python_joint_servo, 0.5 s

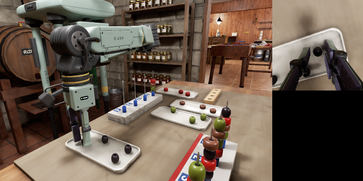R joints 3 104 92 89 76 88 16, 592 -418 45, 0 0 -100, -95 31 0, 28. Torso joints 608. Base. Camera 942 -661 291, -55 78 -29, 82 57 -3
arm.servo_j([0.060, 1.819, 1.606, 1.561, 1.324, 1.538, 0.271])
arm.gripper.move(0.028)
torso.move(0.608)
base.move(0.000, 0.000, 0.000)

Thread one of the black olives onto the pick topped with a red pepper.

arm.servo_j([0.059, 1.810, 1.614, 1.565, 1.333, 1.528, 0.269])
arm.gripper.move(0.014)
